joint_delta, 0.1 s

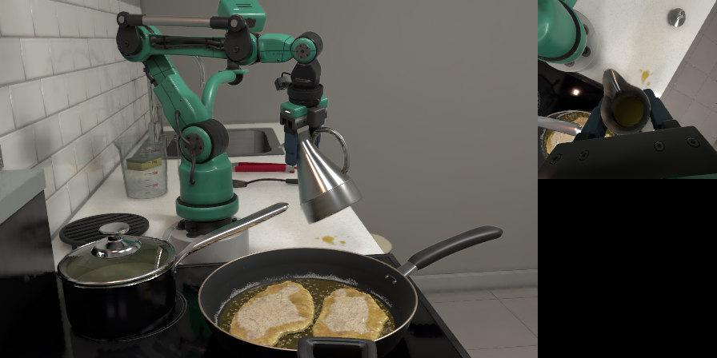R joints 16 -34 93 13 97 26, 170 -9 179, -6 24 -97, 67 73 14, 43. Camera 202 -867 368, -10 96 -26, 99 10 -2

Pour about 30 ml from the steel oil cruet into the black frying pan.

R609537505476426381490
